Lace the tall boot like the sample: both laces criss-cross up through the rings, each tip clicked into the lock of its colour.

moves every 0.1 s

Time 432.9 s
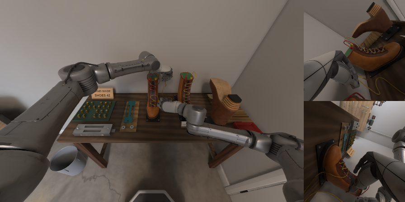C542 R516610369491531595400500490006t517535622i518568624m507547580r489543572e622596285 L522597409512594533402517486000t518457624i520445624m507452568r489453560e428549330 E500542

R498504517 L489528473492506508500e496508498
R498506521 L488520469493505507500e490504498
R498506522 L488516468493504506500e490502499
R498506519 L490514472494504505500
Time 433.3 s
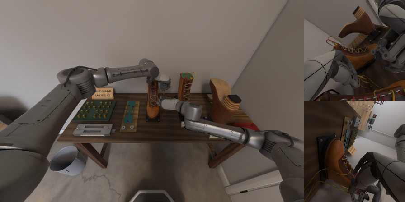C542 R516613377491531595400500490006t517535622i518568624m507547580r489543572e619597288 L518607399505597523401507492000t518457624i520445624m507452568r489453560e424551330 E500542

R499503513 L493509480496503504500
R499502507 L495505488497502503500
L497501494
hold
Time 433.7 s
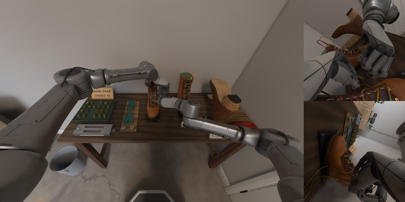C542 R516614383491531595400500490006t517535622i518568624m507547580r489543572e617597290 L515612391500598518400501496000t518457624i520445624m507452568r489453560e421551329 E500542

hold
hold
hold
hold
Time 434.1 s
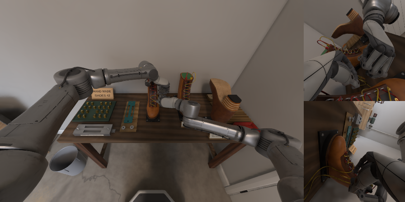C542 R516614382491531595400500490006t517535622i518568624m507547580r489543572e617597290 L515612391500598517400501496000t518457624i520445624m507452568r489453560e422551329 E500542

L500498499
hold
hold
hold
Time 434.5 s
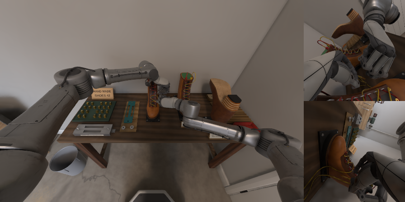C542 R516614382491531595400500490006t517535622i518568624m507547580r489543572e617597290 L515611391500598517400501496000t518457624i520445624m507452568r489453560e422551329 E500542

hold
hold
hold
R498502506502500501500
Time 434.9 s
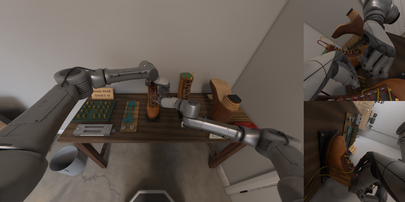C542 R516614382491531595400500490006t517535622i518568624m507547580r489543572e617597290 L515611391500598517400501496000t518457624i520445624m507452568r489453560e422551329 E500542

R497505512504500502500
R496506515504501502500
R496504515
R497503511501500501500
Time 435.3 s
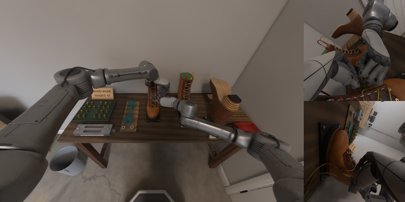C542 R515617389491526596400498491006t517535622i518568624m507547580r489543572e612603290 L515611391500598517400501496000t518457624i520445624m507452568r489453560e422551329 E500542

R499501508
R499500503501500500500
R499499500
hold
